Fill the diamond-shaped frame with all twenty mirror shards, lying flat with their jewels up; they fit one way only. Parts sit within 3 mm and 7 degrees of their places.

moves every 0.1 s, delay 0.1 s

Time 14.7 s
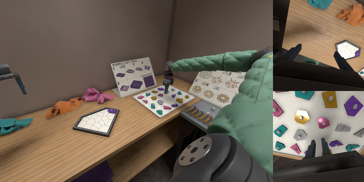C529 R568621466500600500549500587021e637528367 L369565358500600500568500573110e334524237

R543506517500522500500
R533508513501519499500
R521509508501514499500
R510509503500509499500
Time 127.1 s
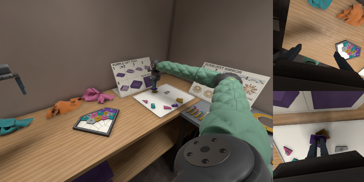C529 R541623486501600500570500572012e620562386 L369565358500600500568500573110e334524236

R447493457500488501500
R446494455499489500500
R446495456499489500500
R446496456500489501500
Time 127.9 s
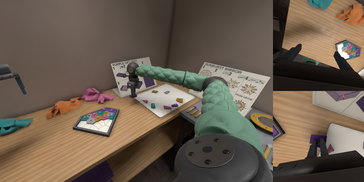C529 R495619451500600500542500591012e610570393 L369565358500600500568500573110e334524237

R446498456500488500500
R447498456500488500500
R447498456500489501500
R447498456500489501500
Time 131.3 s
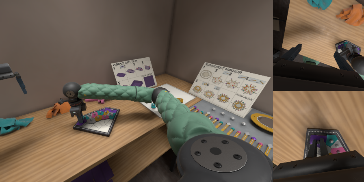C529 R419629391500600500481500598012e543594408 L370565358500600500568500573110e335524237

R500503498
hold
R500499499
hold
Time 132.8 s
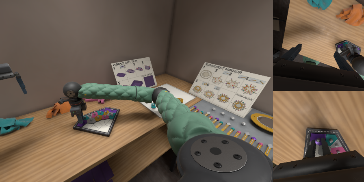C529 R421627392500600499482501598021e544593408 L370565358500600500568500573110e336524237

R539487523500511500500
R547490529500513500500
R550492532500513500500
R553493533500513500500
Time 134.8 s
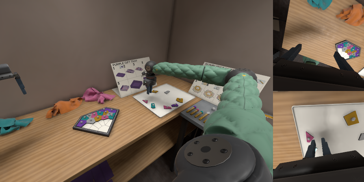C529 R533620463500600499570501571021e629554380 L369565358500600500568500573110e334524237

R558501536501514500500
R553502533500513499500
R551503531500513499500
R543506526501512500500
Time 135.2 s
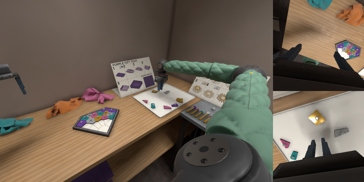C529 R558621478500600499583501555021e632550376 L369565358500600500568500573110e334524237

R536506522501512500500
R525507515501510499500
R515509508501507499500
R506508503
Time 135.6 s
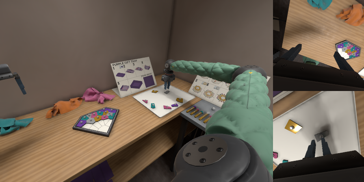C529 R573624488500600499591501540021e632550376 L369565358500600500568500573110e334524236

R502504500500501500500
R500501499
hold
hold
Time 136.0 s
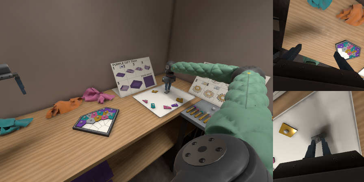C529 R575628489500600499593500538021e632551377 L369565358500600500568500573110e334524236

hold
hold
hold
R500497498
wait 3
R500504499500499500500
R501510499500497500500
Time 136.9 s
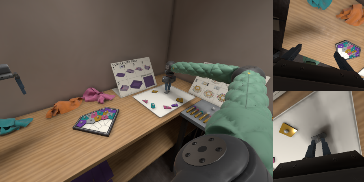C529 R575627489500600499593500538021e632551377 L369565358500600500568500573110e334524236

R501510499
R500506499
R500502498
hold
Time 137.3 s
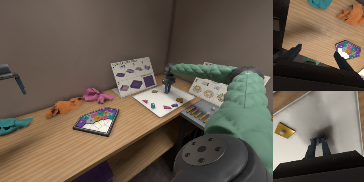C529 R575632489500600499592500540021e631551377 L369565358500600500568500573110e334524236

hold
R500498499500500500480
R500499499
hold
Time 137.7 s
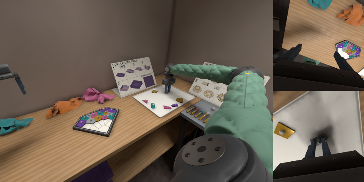C529 R575632489500600499592500540019e631551377 L369565358500600500568500573110e334524236

hold
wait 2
R500493498
R499488498
R494483494501499500500
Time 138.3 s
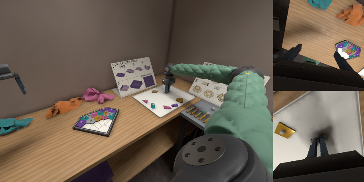C529 R575631489500600499592500540012e631551377 L369565358500600500568500573110e334524236

R487481487501497500500
R477482479500496500500e501503500
R469485472500495500500e500506501
R461488466500494500500
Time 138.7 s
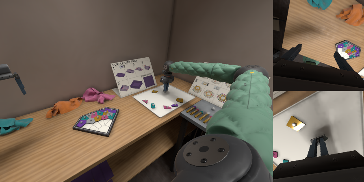C529 R568625483500600500590500544012e633549375 L369565358500600500568500573110e334524236

R456490461499493500500
R453491458499493500500
R450491456500493501500
R451493456500494501500
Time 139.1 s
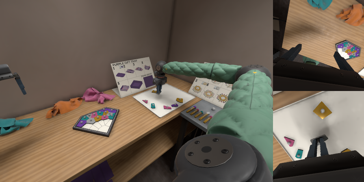C529 R549621467501600500585499553012e634549374 L369565358500600500568500573110e334524236

R450495455499494500500
R451495456499494500500
R450496456499493501500
R450497455500493501500
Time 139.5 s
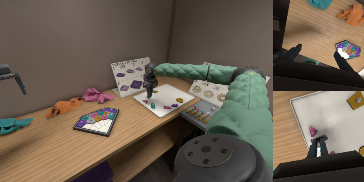C529 R527620449500600500580500560012e632551377 L369565358500600500568500573110e334524237

R450497455500493500500
R451497456500494500500
R450498456499494500500
R450499455499493500500e466527524
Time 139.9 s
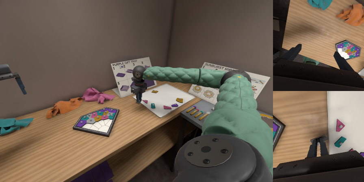C529 R506619431500600500574500568012e625558383 L369565358500600500568500573110e334524237

R450499456500493500500e462527524
R449499455500493501500e458527524
R450501455500493500500
R452501458500494500500
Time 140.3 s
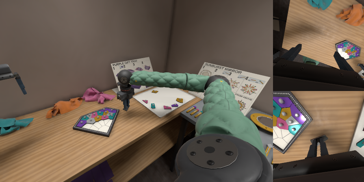C529 R485620413500600500566500575012e611568392 L369565358500600500568500573110e334524237

R455502460500494500500
R462503465500494500500
R469504471500494501500
R478505479499495501500
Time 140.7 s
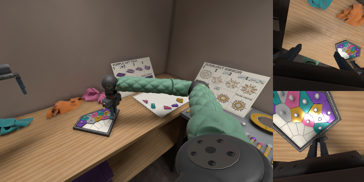C529 R467621397500600500559500581012e593579400 L370565358500600500568500573110e335524237

R486505486500496500500
R493506493500498500500
R497505497
R500503499
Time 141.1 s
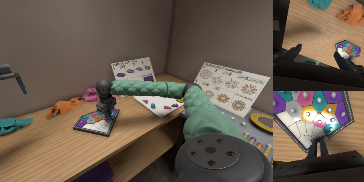C529 R461624393500600500555500583012e586583402 L370565358500600500568500573110e335524237

R501501499
R501500499
hold
hold
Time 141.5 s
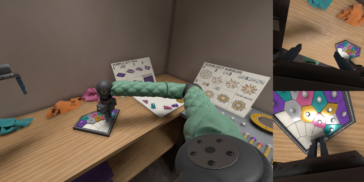C529 R461626393500600499555501583012e586584402 L370565358500600500568500573110e335524237

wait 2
R499503498
R499508497
R499510497
R500508499
